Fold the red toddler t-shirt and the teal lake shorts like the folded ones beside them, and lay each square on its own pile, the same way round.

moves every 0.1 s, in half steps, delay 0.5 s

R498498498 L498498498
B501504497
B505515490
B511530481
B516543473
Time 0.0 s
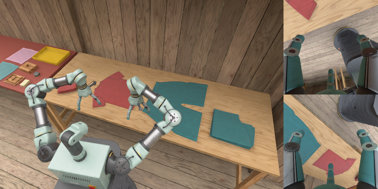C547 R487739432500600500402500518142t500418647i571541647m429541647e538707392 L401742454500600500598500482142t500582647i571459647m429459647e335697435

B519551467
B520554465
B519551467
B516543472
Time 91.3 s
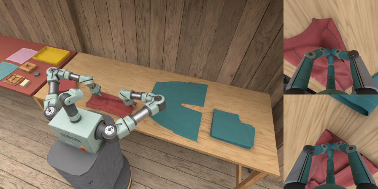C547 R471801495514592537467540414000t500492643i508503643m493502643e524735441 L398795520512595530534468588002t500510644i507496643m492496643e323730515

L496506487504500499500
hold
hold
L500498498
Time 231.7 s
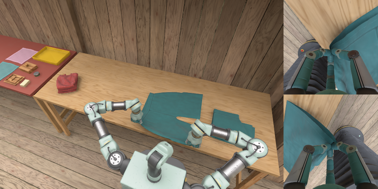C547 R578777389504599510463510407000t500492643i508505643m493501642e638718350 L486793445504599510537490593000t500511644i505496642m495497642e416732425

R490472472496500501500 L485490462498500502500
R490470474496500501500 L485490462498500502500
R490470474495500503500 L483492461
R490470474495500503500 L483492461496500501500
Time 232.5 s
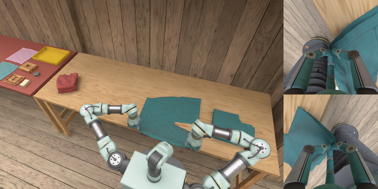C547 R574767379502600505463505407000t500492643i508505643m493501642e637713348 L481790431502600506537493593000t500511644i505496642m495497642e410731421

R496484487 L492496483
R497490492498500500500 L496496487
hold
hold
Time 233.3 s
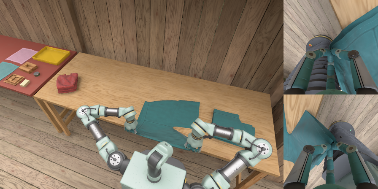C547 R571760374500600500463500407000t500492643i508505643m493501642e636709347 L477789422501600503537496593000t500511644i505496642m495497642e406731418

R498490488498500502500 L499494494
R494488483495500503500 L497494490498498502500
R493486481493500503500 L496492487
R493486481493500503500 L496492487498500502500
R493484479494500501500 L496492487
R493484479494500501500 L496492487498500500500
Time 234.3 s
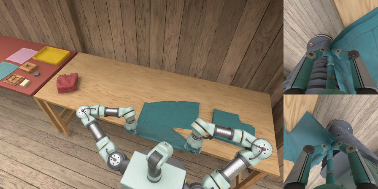C547 R570758371498600497463496407000t500492643i508505643m493501642e635708347 L476788420501600502536498593000t500511644i505496642m495497642e406731418

R496488483496500501500 L497494490
hold
R499496494
hold
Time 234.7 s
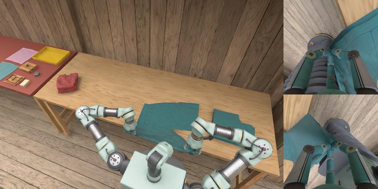C547 R568756367497600492463491407000t500492643i508505643m493501642e635707347 L475787418501600501536499593000t500511644i505496642m495497642e405730417

hold
hold
hold
hold
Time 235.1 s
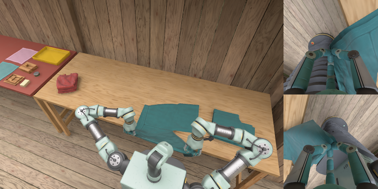C547 R568754365496599489464489408000t500492643i508505643m493501642e635706347 L475787416500600500536500593000t500511644i505496642m495497642e405729417

hold
hold
hold
hold
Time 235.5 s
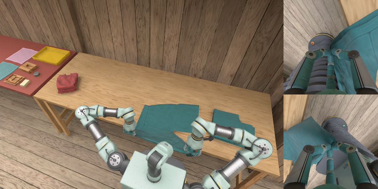C547 R567754365496599489464488408000t500492643i508505643m493501642e635706347 L475787416500600500536500593000t500511644i505496642m495497642e405729417

hold
hold
hold
hold
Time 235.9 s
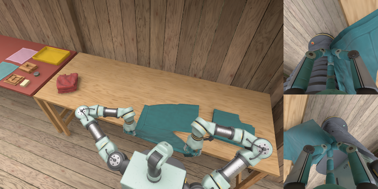C547 R567754365496599489464488408000t500492643i508505643m493501642e635706347 L475787416500600500536500593000t500511644i505496642m495497642e405729417

hold
R503492505 L503492505500500502500
R508486515 L505486511498500502500
R514478530 L509480522
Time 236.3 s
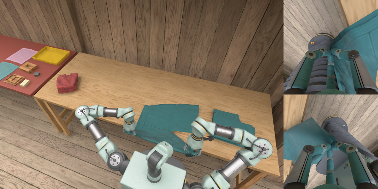C547 R567754365496599489464488408000t500492643i508505643m493501642e635706347 L475787416500600500536500593000t500511644i505496642m495497642e405729417

R516474541 L512476530496500501500
R520474545 L515474535496500501500
R521474548 L515472535495500503500
R521476550502500500500 L515472537496500501500
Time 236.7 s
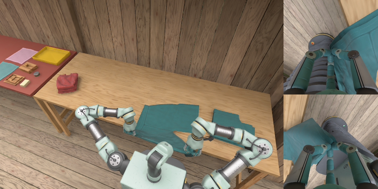C547 R568754365496599489464488408000t500492643i508505643m493501642e635706347 L475786416500600500536500593000t500511644i505496642m495497642e405729417

R521476552 L515474537496500501500
R521478552 L515476537496500501500
R523480554 L517476537
R523484554 L517476539495500503500
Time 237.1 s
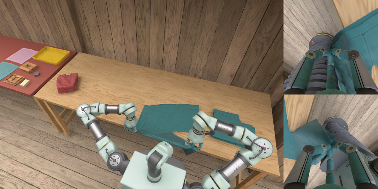C547 R570750372496599489464488408000t500492643i508505643m493501642e634704346 L477783422499600497536503593000t500511644i505496642m495497642e408727418

R524484556500500500500 L516476541495500503500
R524484558 L516478541493500503500
R524486560498500500500 L518478541495500503500
R524488560 L518480541493500503500
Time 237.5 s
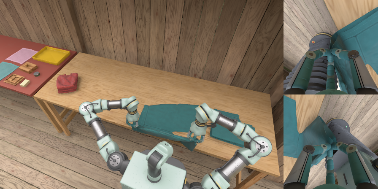C547 R574746382495599489464488408000t500492643i508505643m493501642e632702347 L480778429498600494536506593000t500511644i505496642m495497642e412724421

R523488562 L518480543493500503500
R525488562500500500500 L518480543
R523490562 L518480543496500501500i476515479
R521492552500500502500 L515484537496500501500
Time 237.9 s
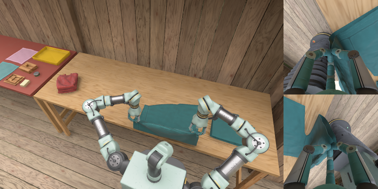C547 R578743393495599489464488408000t500492643i508505643m493501642e629699350 L483774436496599490536510593000t500511644i505496642m495497642e417721423

R517494539 L512488528
R509496522500500500500 L506492513500500502500
hold
R500498498 L500496498
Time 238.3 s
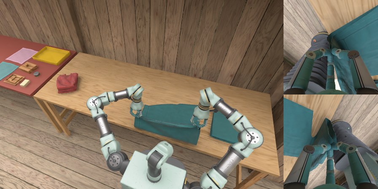C547 R583742405495599487464487408000t500492643i508505643m493501642e624697354 L486771445495599486536515592000t500511644i505496642m495497642e424718426

hold
hold
hold
hold
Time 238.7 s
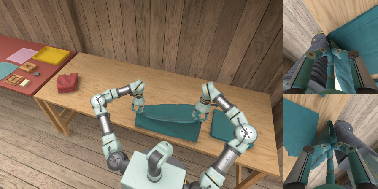C547 R586741413494599487464486408000t500492643i508505643m493501642e620696358 L488769451494598484536518592000t500511644i505496642m495497642e429716428

hold
R501498496
hold
hold
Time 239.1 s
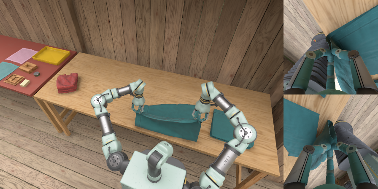C547 R586741414495599487464486408000t500492643i508505643m493501642e620696359 L488769451493598484536517592000t500511644i505496642m495497642e429716428

hold
hold
hold
hold
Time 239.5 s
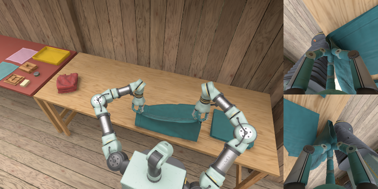C547 R586741414495599487464486408000t500492643i508505643m493501642e620696359 L488769451493598484536517592000t500511644i505496642m495497642e430716428

hold
hold
hold
hold
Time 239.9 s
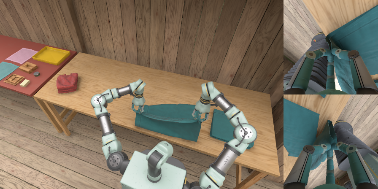C547 R586741414495599487464486408000t500492643i508505643m493501642e620696359 L488769451493598484536517592000t500511644i505496642m495497642e430716428

hold
hold
R501498494 L501496496
R501498492 L503496494 B501500501
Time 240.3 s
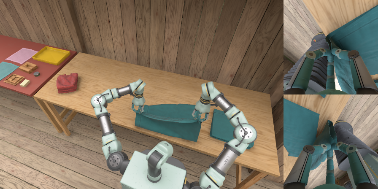C547 R586741414495599487464486408000t500492643i508505643m493501642e620696359 L488769451493598484536517592000t500511644i505496642m495497642e429716428

R502498486500502500500 L505496491500502500500 B503500503
R505498480 L508498487 B505501505
R505498477500504500500 L508500485 B507501506
R506498471 L510498483500504500500 B509501507
R507498465500504500500 L513496480 B510502509
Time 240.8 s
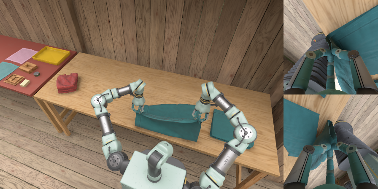C547 R586741413495599487464486408000t500492643i508505643m494501642e620696359 L488769451493598484536517592000t500511644i505496642m495497642e429716428

R510498459500504500500 L516496476500506500500 B511502510
R509496455498506500500 L516496472 B512502511
R509496451498506500500 L516496470500506500500 B514502512
R511498449500506500500 L519498468500506500500 B515502513
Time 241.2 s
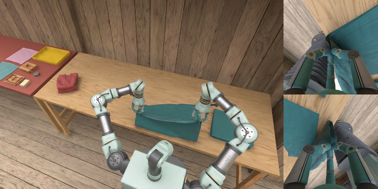C547 R586741413495599487464486408000t500492643i508505643m494501642e622697360 L488769451493598484536517592000t500511644i505496642m495497642e429716429

R512498447500506500500 L519498468500506500500 B515502513
R512498445500506500500 L521498467500506500500 B515502514
R513496441500506500500 L521496465500506500500 B516503514
R511496441500508500500 L521498465498508500500 B516503515
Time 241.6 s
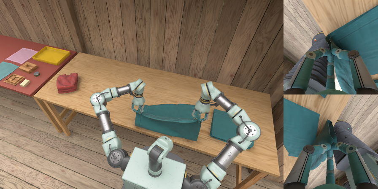C547 R586741414495599487464486408000t500492643i508505643m494501642e626697363 L488769451494598484536517592000t500511644i505496642m495497642e428716432

R512498443 L521498467498508500500 B516502514
R510498443498506500500 L521498467500506500500 B516502514
R512498443500506500500 L521496467500506500500 B516502514
R510496445500508500500 L519496466500506500500 B515502514
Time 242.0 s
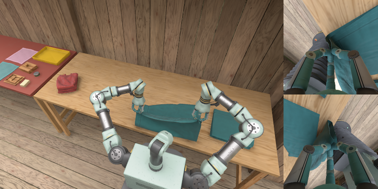C547 R586741414495599487464486408000t500492643i508505643m494501642e632698367 L488769451493598484535517592000t500511644i505496642m495497642e426716435

R509496449500506500500 L517498468500506500500 B514502513
R509496451498506500500 L516498470500506500500 B513502511
R508498457498506500500 L516498474500506500500 B512502510
R508498461 L513498478 B511502509
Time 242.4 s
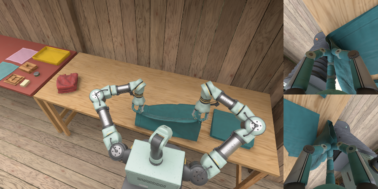C547 R586741414495599487464486408000t500492643i508505643m494501642e637700373 L488769451493598483536518592000t500511644i505496642m495497642e425716440

R507498467500504500500 L511498479500504500500 B509502508
R504496470 L509496481 B507501507
R504496474500502500500 L507496483 B506501506
R503496480500502500500 L506496487500502500500 B505501504
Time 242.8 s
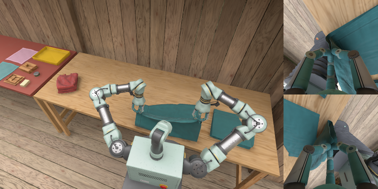C547 R586741414495599487464486408000t500492643i508505643m494501642e641701377 L489769451493598484536518592000t500511644i505496642m495497642e424716444

R502498488
hold
hold
hold
